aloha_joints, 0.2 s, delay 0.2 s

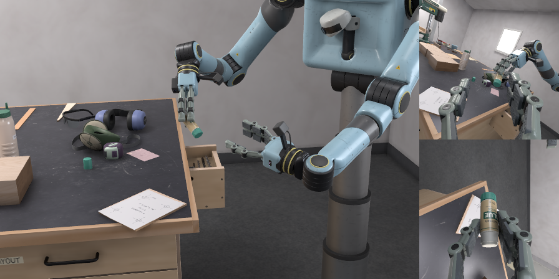R joints 7 36 114 56 -74 73, 501 -288 211, 56 43 -71, 61 37 70, 26. L joints 43 -7 32 97 -87 94, 572 -60 234, 1 -98 19, -94 6 33, 59. Torso joints 630. Camera 1586 677 685, -73 -59 -34, -62 78 -2
[0.750, -0.121, 0.552, 1.693, -1.515, 1.634, 0.56, 0.116, 0.632, 1.985, 0.984, -1.283, 1.280, 0.25, 0.630]

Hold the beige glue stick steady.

[0.753, -0.122, 0.543, 1.706, -1.515, 1.639, 0.56, 0.251, 0.368, 1.836, 1.085, -1.261, 1.048, 0.00, 0.630]
